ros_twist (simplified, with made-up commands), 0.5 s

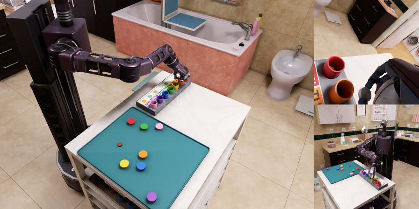R 607 33 81, 0 0 -100, 100 2 0, 9, tips 15 24 91, 15 53 92, 5 38 54, -9 35 48, -18 34 44. Base. Camera 559 -996 823, -6 74 -67, 100 9 1

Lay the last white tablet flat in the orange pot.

twist: {linear: {x: -0.003, y: 0.038, z: -0.032}, angular: {x: 0.00, y: 0.01, z: 0.02}}
gripper: {position: 0.000}
thumb: {thumb_x: 0.000, thumb_y: 0.000, thumb_z: 0.000}
index: {index_x: 0.000, index_y: 0.000, index_z: 0.000}
middle: {middle_x: 0.000, middle_y: 0.000, middle_z: 0.000}
ring: {ring_x: 0.000, ring_y: 0.000, ring_z: 0.000}
little: {little_x: 0.000, little_y: 0.000, little_z: 0.000}
cmd_vel: {linear: {x: 0.000, y: 0.000}, angular: {z: 0.000}}
